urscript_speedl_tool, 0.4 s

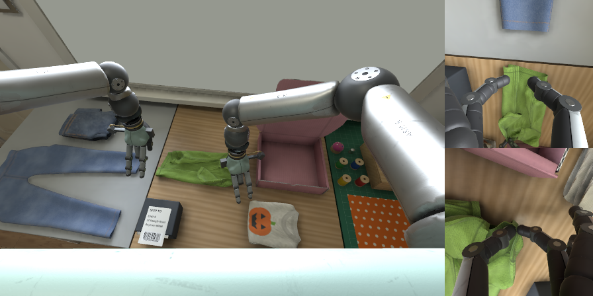R 57 710 309, 6 98 -21, 26 -21 -94, 0, tips 0 -13 143, 23 77 145, 0 4 143, -23 86 142. L -277 636 388, -2 100 -8, 15 8 99, 25, tips 0 22 145, 23 -103 129, 0 -21 146, -23 -101 130. Base. Head 0 57. Camera 748, 0 84 54, 100 0 0

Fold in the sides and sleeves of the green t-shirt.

speedl(in_tool([0.003, -0.001, 0.005, 0.00, 0.00, 0.00]), a=5) # right
rq_move(255) # right
set_thumb([0.000, 0.000, 0.000]) # right
set_index([0.000, 0.000, 0.000]) # right
set_middle([0.000, 0.000, 0.000]) # right
set_ring([0.000, 0.000, 0.000]) # right
speedl(in_tool([0.000, 0.000, 0.000, 0.00, 0.00, 0.00]), a=5) # left
rq_move(203) # left
set_thumb([0.000, 0.000, 0.000]) # left
set_index([0.000, 0.000, 0.000]) # left
set_middle([0.000, 0.000, 0.000]) # left
set_ring([0.000, 0.000, 0.000]) # left
set_base([0.000, 0.000, 0.000])
set_head([0.00, 0.00])
